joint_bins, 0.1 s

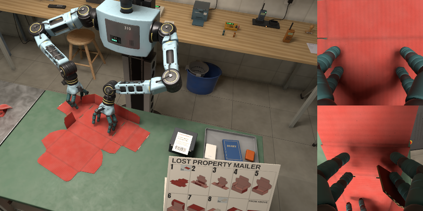R joints 65 58 -89 122 65 -69 -103, 396 -162 855, 12 15 -98, -98 20 -9, 60, tips 18 -38 131, 19 38 131, -19 41 131, -19 -38 131. L joints 70 29 -97 103 44 -69 161, 485 37 844, 41 -10 -91, -23 -97 0, 90, tips 19 53 131, 19 -53 131, -19 -54 131, -19 52 131. Torso joints 717. Base. Camera 1155 529 1882, -65 -19 -74, -33 94 5

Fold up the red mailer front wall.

132 112 127 117 134 118 132 137 128 128 128 128 128 128 128 127 128 128 128 128 128 128 128 128 128 128 128 204 128 128 128 128 128 128 128 128 128 128 128 128 128 128 128 128
